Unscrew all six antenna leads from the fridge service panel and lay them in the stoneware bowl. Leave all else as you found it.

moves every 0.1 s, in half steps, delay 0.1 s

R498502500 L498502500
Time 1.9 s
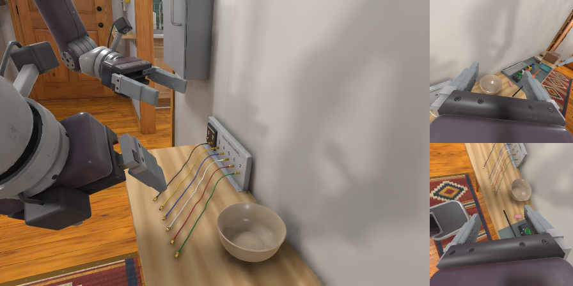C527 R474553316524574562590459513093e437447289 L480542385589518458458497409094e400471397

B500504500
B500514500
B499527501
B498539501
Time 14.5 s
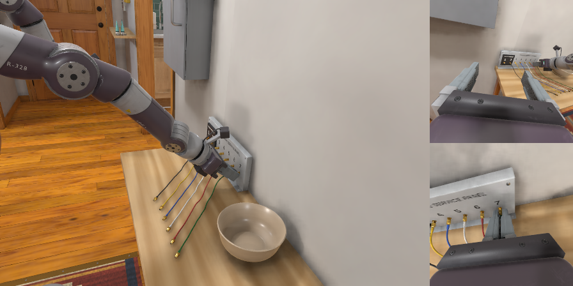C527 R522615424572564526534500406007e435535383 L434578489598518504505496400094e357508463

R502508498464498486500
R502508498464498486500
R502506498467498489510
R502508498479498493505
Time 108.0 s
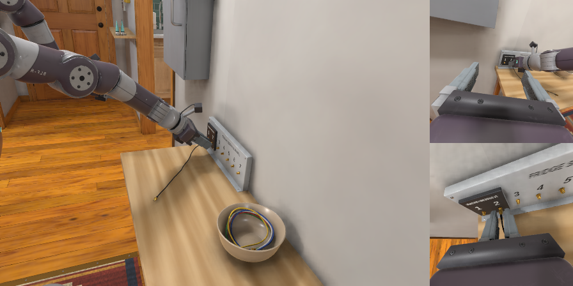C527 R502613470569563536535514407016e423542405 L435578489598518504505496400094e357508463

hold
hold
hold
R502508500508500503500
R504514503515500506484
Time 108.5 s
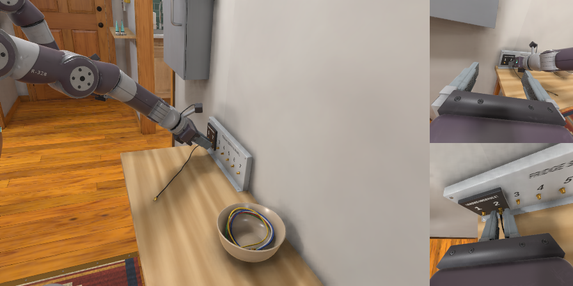C527 R503614470569563536535514407016e424542405 L435578489598518504505496400094e357508463

R502512500512500504500
hold
hold
R500504498498500500500
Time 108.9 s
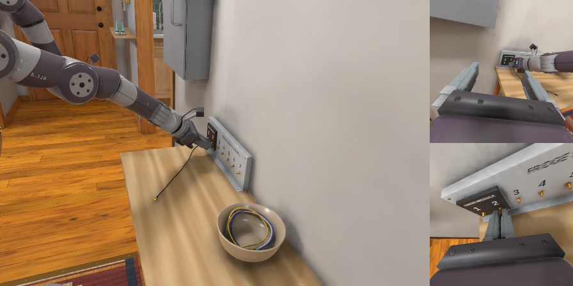C527 R503615471567562540535522409007e424545403 L435578489598518504505496400094e357508463

R503504496485500494500
R503504496472500487500
R503504494466500486500
R503504494466500486500
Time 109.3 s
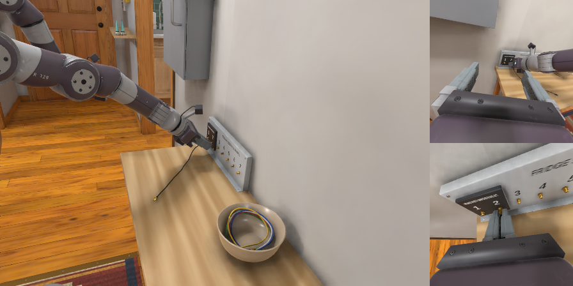C527 R503615471570563533535510407007e424544407 L434578489598518504505496400094e357508463

R503504494466500486500
R503504494468500487510
R501504496479500491505
hold
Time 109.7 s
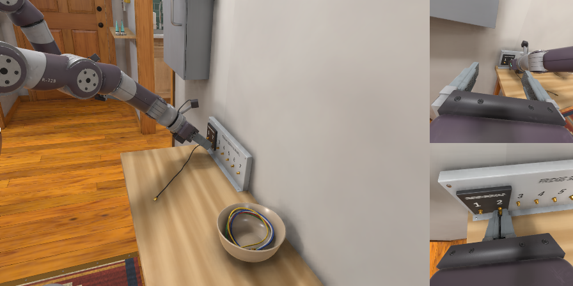C527 R503615470576563516534482408017e423546413 L435578489598518504505496400094e357508463

hold
R498496498
R497488504504500503500
R499482508506500503500
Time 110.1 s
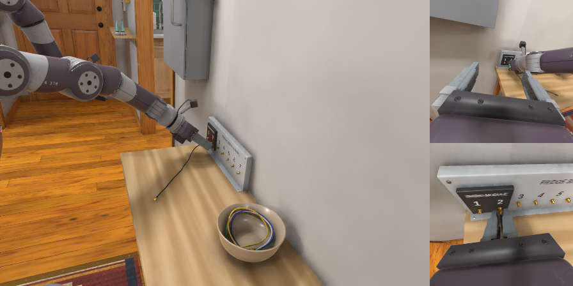C527 R503615470577562514534478408012e422547413 L435578489598518504505496400094e357508463

R502486498508500503500
R504496488508498503500
R504518485506498501500
R502536490506500503500
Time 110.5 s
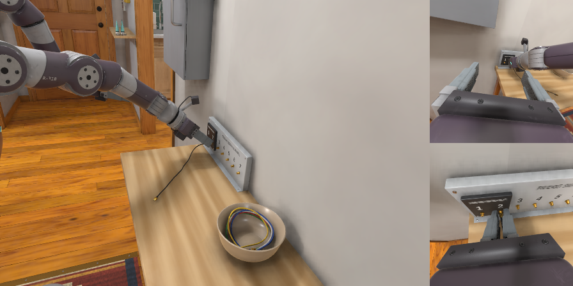C527 R504613470575563517535484408012e423544412 L435578489598518504505496400094e357508463

R498532498506502503500
R494510509508502503500
R492484511508500503500
R495464505508500503500
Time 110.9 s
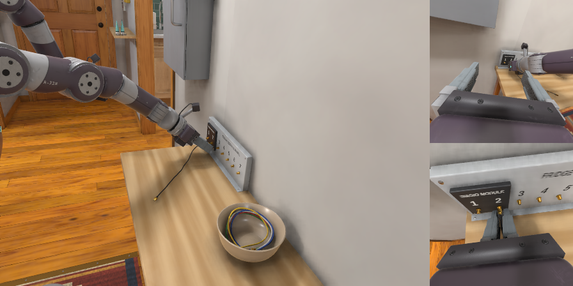C527 R504618471574564520535489407012e423547412 L435579489598518504505496400094e357508463

R501470494506500501500
R504492486506500501500
R504520486508500503500
R501536494508500503500
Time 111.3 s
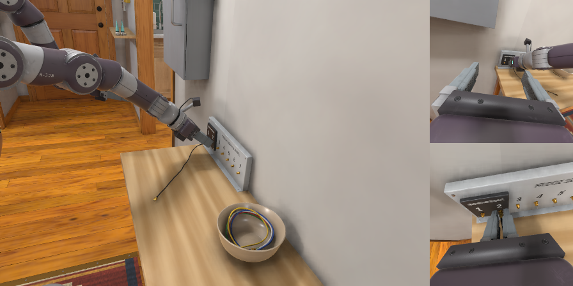C527 R504613470574564523535494406012e424542410 L435578489598518504505496400094e357508463

R496532501506500503500
R492510509506500503500
R493482507
R496464499
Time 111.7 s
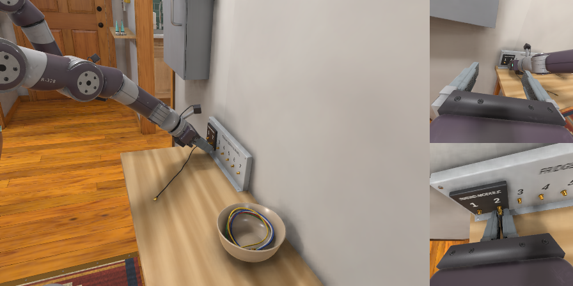C527 R504618471572564527535500406012e424546410 L435579489598518504505496400094e357508463

R499470492
R503494484
R504522486
R503536496
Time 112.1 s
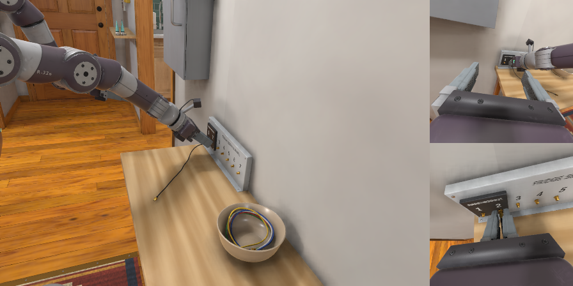C527 R503613470572564527535500406012e424541409 L435578489598518504505496400094e357508463

R497530504
R494508509
R495480507
R496466499
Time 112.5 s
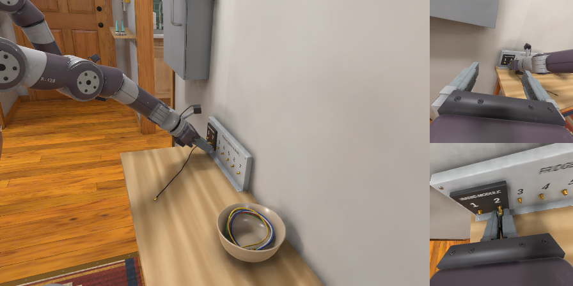C527 R503618471572564527535500406012e424546410 L435579489598518504505496400094e357508463

R501472492
R504492485
R504512486
R503522494
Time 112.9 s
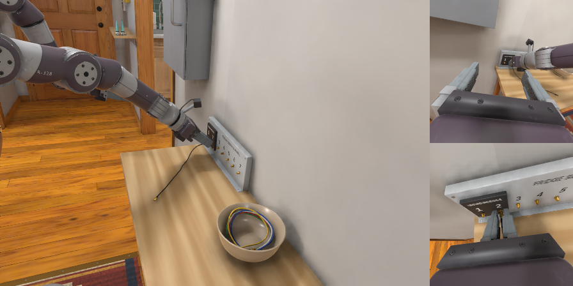C527 R504613470572564527535500406012e424541409 L435578489598518504505496400094e357508463

R498518498
R496506501
hold
hold
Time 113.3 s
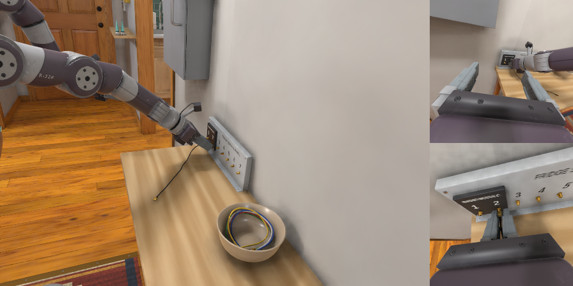C527 R504616470572564527535500406012e424544409 L435579489598518504505496400094e357508463

hold
R498502498500500500488
hold
hold
